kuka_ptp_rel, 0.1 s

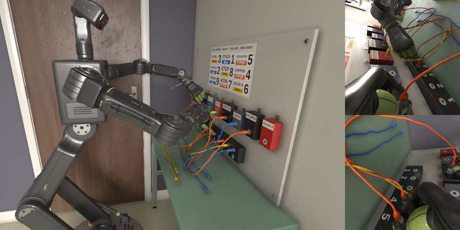R joints 63 21 -73 78 58 -38 -49, 625 7 109, 67 -1 -74, 1 100 -1, 11, tips 15 28 125, 15 65 125, 7 43 74, -10 40 66, -22 39 60. L joints 98 45 -105 78 125 -39 -86, 630 195 223, 57 0 -82, 1 100 1, 0, tips 19 -39 124, 19 -55 125, 7 -45 63, -10 -43 56, -22 -42 51. Torso joints 446. Base. Camera 175 -890 497, 23 93 -29, 97 -24 2

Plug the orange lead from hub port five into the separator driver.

R: PTP_REL {A1 0.01, A2 -0.04, A3 -0.01, A4 -0.13, A5 0.11, A6 0.04, A7 -0.11}
R: GRIP(11.0)
L: PTP_REL {A1 -0.08, A2 -0.13, A3 0.08, A4 -0.26, A5 0.08, A6 -0.10, A7 -0.13}
